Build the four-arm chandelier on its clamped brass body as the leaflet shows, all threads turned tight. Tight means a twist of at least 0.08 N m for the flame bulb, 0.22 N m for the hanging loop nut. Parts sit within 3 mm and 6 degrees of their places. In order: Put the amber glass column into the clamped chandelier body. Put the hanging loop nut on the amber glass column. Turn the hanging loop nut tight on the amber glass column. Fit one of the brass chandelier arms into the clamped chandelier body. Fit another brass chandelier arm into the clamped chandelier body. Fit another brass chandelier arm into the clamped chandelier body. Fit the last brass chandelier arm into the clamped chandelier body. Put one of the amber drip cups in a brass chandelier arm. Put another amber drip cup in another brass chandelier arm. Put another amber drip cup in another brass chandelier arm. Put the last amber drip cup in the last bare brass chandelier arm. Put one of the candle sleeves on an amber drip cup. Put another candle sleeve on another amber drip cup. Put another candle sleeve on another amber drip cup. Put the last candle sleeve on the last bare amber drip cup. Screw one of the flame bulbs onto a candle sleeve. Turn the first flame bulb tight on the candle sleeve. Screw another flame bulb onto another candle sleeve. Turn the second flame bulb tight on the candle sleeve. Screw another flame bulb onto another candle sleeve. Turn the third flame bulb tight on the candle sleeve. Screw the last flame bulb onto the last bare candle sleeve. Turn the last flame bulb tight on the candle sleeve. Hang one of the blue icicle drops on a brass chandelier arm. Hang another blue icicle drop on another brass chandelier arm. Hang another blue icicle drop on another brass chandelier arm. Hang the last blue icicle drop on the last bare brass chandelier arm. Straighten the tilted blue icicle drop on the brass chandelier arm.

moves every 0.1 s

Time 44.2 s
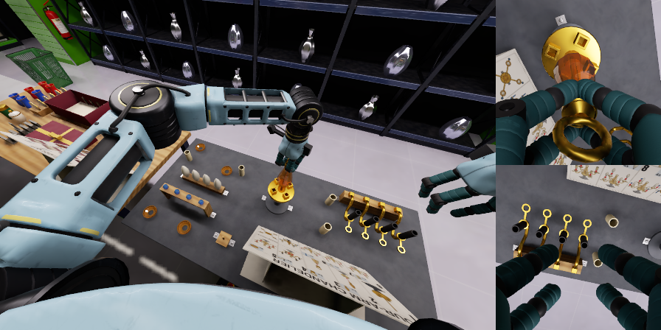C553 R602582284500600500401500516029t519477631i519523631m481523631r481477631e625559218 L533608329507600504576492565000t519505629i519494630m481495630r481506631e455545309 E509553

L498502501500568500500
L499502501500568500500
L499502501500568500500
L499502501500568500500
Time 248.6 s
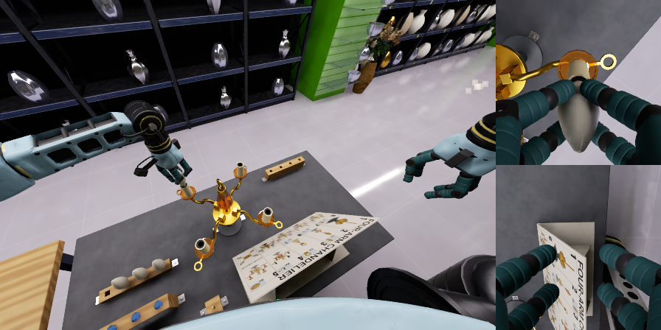C550 R605583301500600500543500410033t518475631i519524631m481524631r481476631e623543228 L442611327502600500419502558003t519509629i519490630m481488630r481512630e390551269 E490550

L499501499501569500500
L499501499501569500500
L499501499501569500500
L499500499502569499500
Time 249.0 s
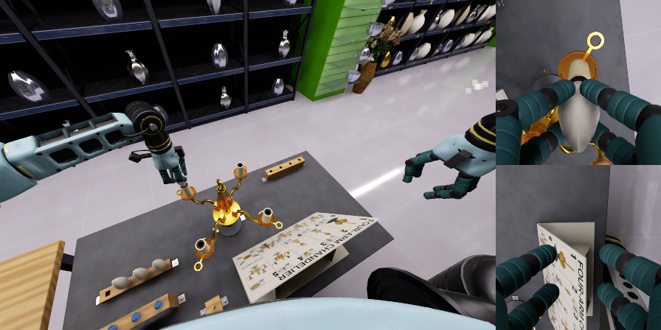C550 R605584301500600500543500410033t518475631i519524631m481524631r481476631e623543228 L442611327503600499490501600003t519509629i519490630m481488630r481512630e391551270 E490550

L499500499502569499500
L499501499502569499500e501498502
L500501499502569500500
L500500499502569500500
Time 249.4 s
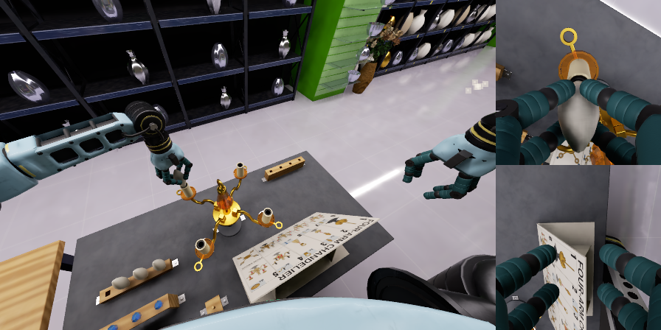C550 R605584301500600500543500410033t518475631i519524631m481524631r481476631e623543228 L442612328503600499569499572003t519509629i519490630m481488630r481512630e391551270 E490550

L500500499502569500500
L500501499502569499500
L500501499501569499500
L500500499501569499500
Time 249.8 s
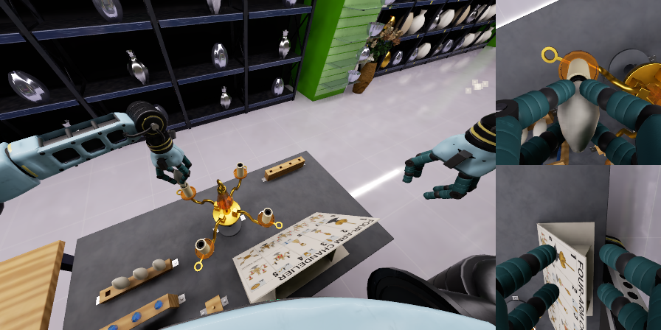C550 R605584301500600500543500410033t518475631i519524631m481524631r481476631e623543228 L442612328502600498600498495003t519508629i519490630m481488630r481512630e391552270 E490550

L500500499502568500500
L500500498502568499500
L500500498502568499500e499497500
L499500498501569499500
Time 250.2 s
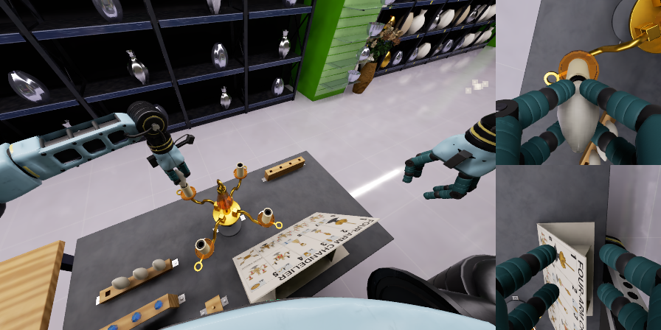C550 R605584301500600500543500410033t518475631i519524631m481524631r481476631e623543228 L442612328501600499562498422003t519508629i519490630m481488630r481512630e391552270 E490550

L499500498501569499500
L499501498501569500500
L499500498502566500500
L499500498501556499500
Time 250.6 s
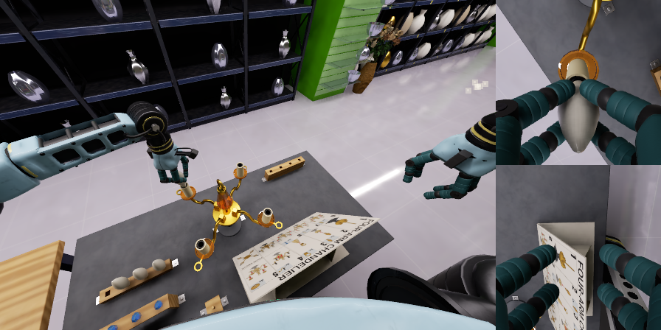C550 R605583301500600500543500410033t518475631i519524631m481524631r481476631e623543228 L442612327501600499482500402003t519508629i519490630m481488630r481512630e391552270 E490550

L499500498501543499500
L499500499500526500500
hold
L500500499500503500500t499492497i500514493m500513494r500486494
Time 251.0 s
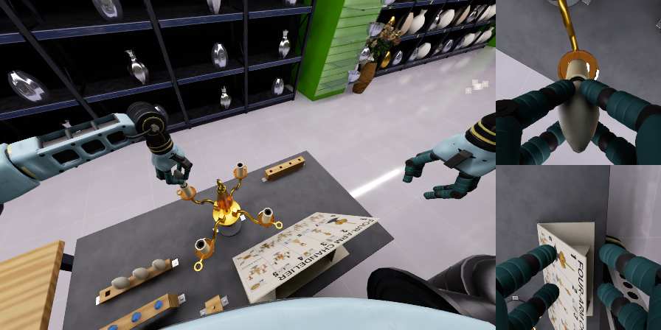C550 R605583301500600500543500410033t518475631i519524631m481524631r481476631e623543228 L442612327501600499445500416003t519508629i519490630m481488630r481512630e391552270 E490550

Lt499494498i500511495m500510496r500489495
hold
Li500512495m500511495r500488495
Lt499498499i500507497m500507497r500493497
Lt499506501i500496500m500498500r500502500
Lt499512501i500489501m500491501r500509501
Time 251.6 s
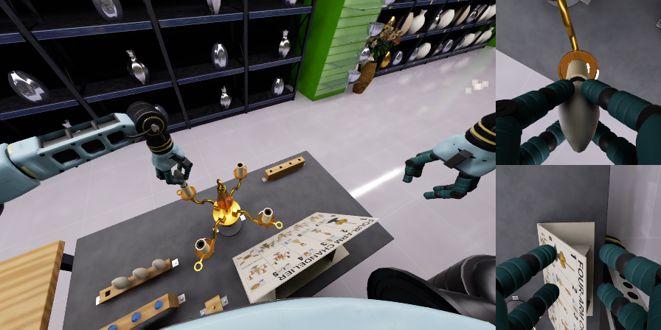C550 R605583301500600500543500410033t518475631i519524631m481524631r481476631e623543228 L442612327502600499445500416005t519510630i519489630m481487630r481513630e391552270 E490550

Lt499512501i500488501m500490501r500510501
Lt500511501i500489501m500490501r500510501
Lt500504500i500495500m500496500r500505500
Li500499500m500499500r500501500
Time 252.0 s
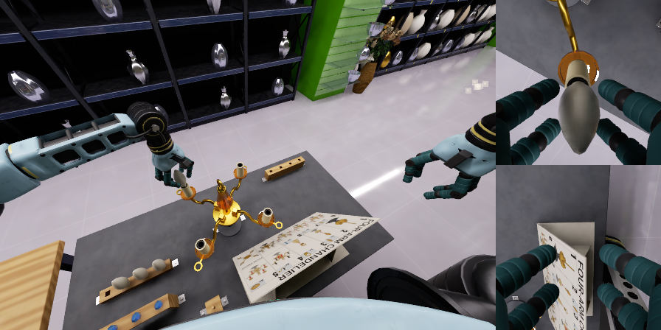C550 R605583301500600500543500410033t518475631i519524631m481524631r481476631e623543228 L442612327501600499445500416030t519523631i519477631m481477631r481523631e391552270 E490550

L499499499500498500500t500499500
L499499499500488500500t500499500
L499500499500474500500
L499500499499456500500
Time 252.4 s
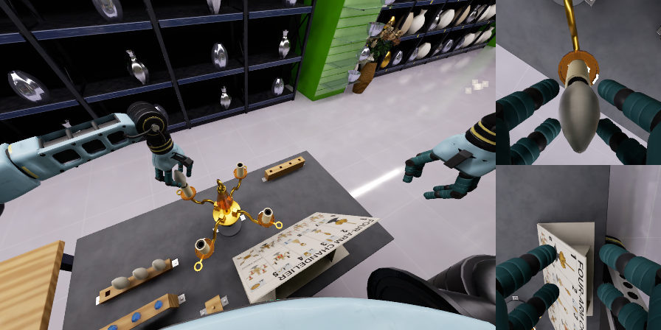C550 R605583301500600500543500410033t518475631i519524631m481524631r481476631e623543228 L442612327501600499457500410029t519522631i519478631m481477631r481522631e391552270 E490550

L499500499499442501500e500496501
L499499499499435501500
L499499499499432501500
L499500499499431500500
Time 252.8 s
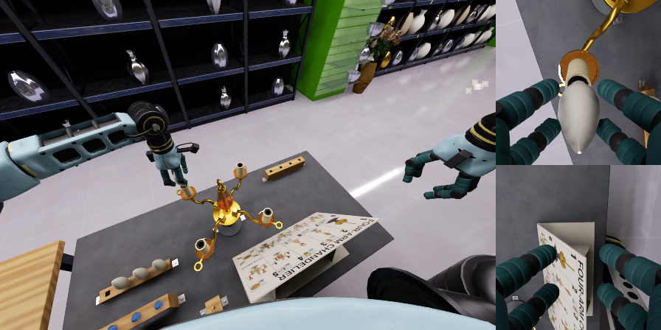C550 R605583301500600500543500410033t518475631i519524631m481524631r481476631e623543228 L442612328501600499531499405029t519522631i519478631m481477631r481522631e391551270 E490550

L499500499499431500500
L499500499499431500500
L498500499499431500500
L498499499499431501500
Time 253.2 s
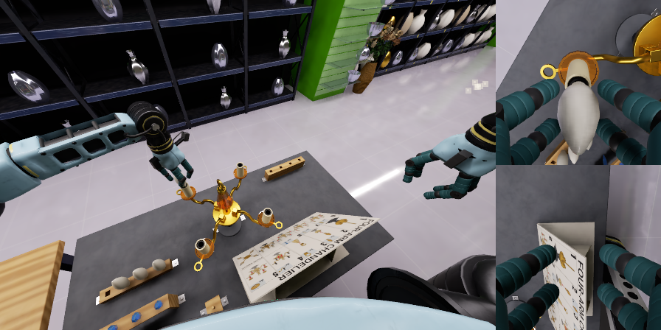C550 R605583301500600500543500410033t518475631i519524631m481524631r481476631e623543228 L442612328502600499592498461029t519522631i519478631m481477631r481522631e391552270 E490550

L499499499499432501500e500497501
L499499498499432501500
L499500498499432500500
L499500498499431500500
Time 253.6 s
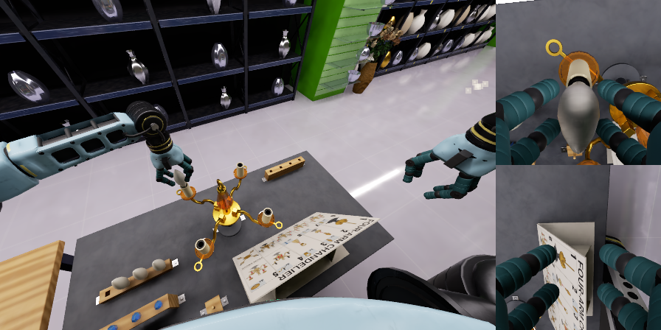C550 R605583301500600500543500410033t518475631i519524631m481524631r481476631e623543228 L442612328502600499590499544029t519522631i519478631m481477631r481522631e391551270 E490550

L499500499498431500500
L499500499498431500500
L499500498498431501500e500498501
L499499498499431501500
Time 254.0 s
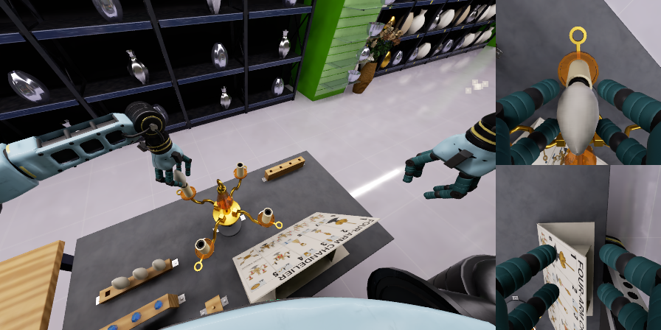C550 R605583301500600500543500410033t518475631i519524631m481524631r481476631e623543228 L442612327503600499525500597029t519522631i519478631m481477631r481522631e391552270 E490550

L499499498499432501500
L500500498499432500500
L500500498499433500500
L500500498499443500500e500498501
